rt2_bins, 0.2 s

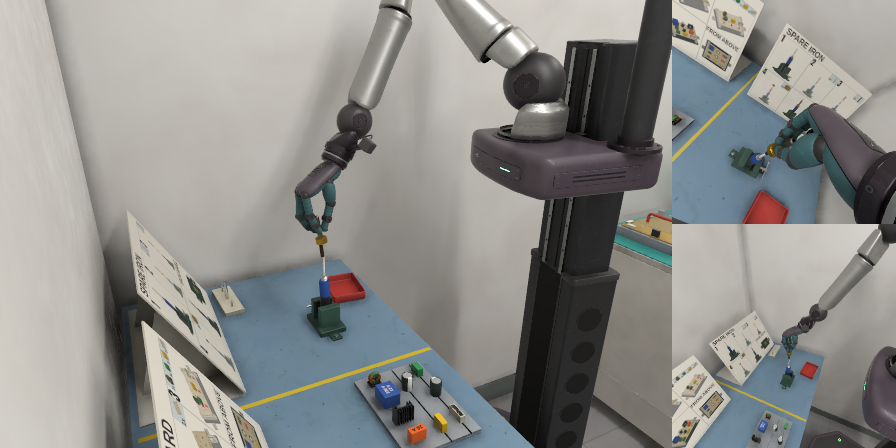R 495 -54 248, -6 10 -99, 97 24 -3, 1, tips 15 39 124, 21 53 125, 4 57 125, -12 49 122, -28 52 110. Base. Camera 660 913 660, -19 -90 -38, -98 21 -3

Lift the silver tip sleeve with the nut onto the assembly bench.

0 129 127 126 133 139 128 255 128 128 128 128 128 128 128 128 128 128 128 128 128 128 128 128 128 128
